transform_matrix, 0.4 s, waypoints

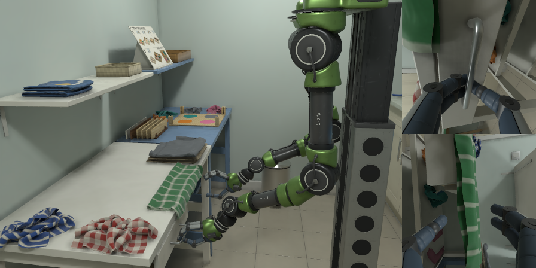R 473 -131 795, 95 31 -7, 7 3 100, 69, tips 0 -44 145, 12 42 147, -12 42 147. L 520 170 720, 95 18 -24, -23 -4 -97, 0, tips 0 5 143, 12 -1 143, -12 -5 145. Base. Camera 191 1280 1451, 20 -94 -28, -98 -20 -3
right matrix: -0.308 0.069 0.949 0.473 0.951 0.029 0.307 -0.131 -0.006 0.997 -0.075 0.795; gripper: 0.069; thumb: 0.000 -0.044 0.145; index: 0.012 0.042 0.147; middle: -0.012 0.042 0.147
left matrix: 0.189 -0.232 0.954 0.520 -0.982 -0.044 0.184 0.170 -0.001 -0.972 -0.237 0.720; gripper: 0.000; thumb: 0.000 0.005 0.143; index: 0.012 -0.001 0.143; middle: -0.012 -0.005 0.145
base: 0.000 0.000 0.000

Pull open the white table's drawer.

right matrix: -0.308 0.069 0.949 0.472 0.951 0.029 0.306 -0.131 -0.007 0.997 -0.074 0.795; index: 0.012 0.043 0.147; middle: -0.012 0.043 0.147
left matrix: 0.184 -0.400 0.898 0.369 -0.983 -0.076 0.167 0.170 0.001 -0.913 -0.407 0.722; thumb: 0.000 -0.015 0.132; index: 0.012 0.012 0.137; middle: -0.012 0.009 0.138
